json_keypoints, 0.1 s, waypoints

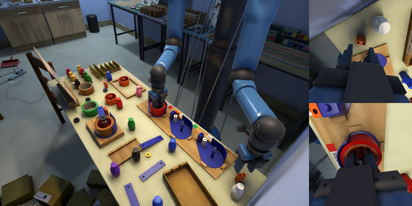R 364 -26 31, 0 -1 -100, 100 0 0, 28. L 354 478 72, 0 0 -100, 81 -59 0, 41. Base. Camera 829 532 694, -47 -59 -66, -78 62 0
{"right": {"points": [364.3, -25.4, 150.6, 340.1, -26.1, 30.7, 387.9, -26.2, 30.6]}, "left": {"points": [353.6, 477.6, 192.2, 378.3, 459.8, 72.2, 329.3, 495.7, 72.1]}, "base": [0.0, 0.0, 0.000]}

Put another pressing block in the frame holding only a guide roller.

{"right": {"points": [364.3, -25.8, 183.9, 340.3, -26.1, 64.0, 388.1, -25.9, 63.9]}, "left": {"points": [353.8, 477.9, 166.7, 378.6, 460.1, 46.7, 329.3, 495.6, 46.6]}, "base": [0.5, 0.2, 0.000]}
